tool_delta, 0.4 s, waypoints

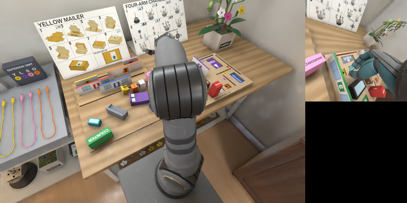R 92 474 558, 1 100 1, 54 -1 84, 14, tips 13 27 104, 18 53 105, 4 54 105. Base. Camera 612, 0 80 60, 100 0 0

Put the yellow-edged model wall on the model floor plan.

R630413499501501451503t500498501i500502500m500501500 B500500500
